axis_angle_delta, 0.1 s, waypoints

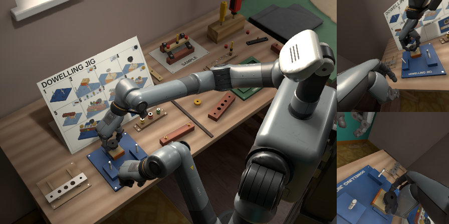R 615 122 66, 0 -1 -100, 36 93 0, 19, tips 16 21 124, 25 68 125, 6 44 63, -14 43 57. L 440 249 126, 0 -1 -100, -99 -15 0, 9, tips 17 -29 123, 25 -64 125, 6 -44 75, -13 -41 66. Base. Camera 56 770 1226, 29 -58 -76, -89 -46 1

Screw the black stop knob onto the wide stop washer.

right position: 0.0 -0.2 -0.1; rotation: 0.00 0.00 -1.00 34.5; gripper: 0.4; thumb: 0.4 1.3 -0.3; index: -0.1 -1.3 -0.3; middle: 0.0 0.0 0.0; ring: 0.0 -0.1 0.0
left position: 0.0 0.0 0.0; gripper: 0.9; thumb: 0.0 0.0 0.0; index: 0.0 0.0 0.0; middle: 0.0 0.0 -0.1; ring: 0.0 0.0 0.0
base: 0.0 0.0 -0.1
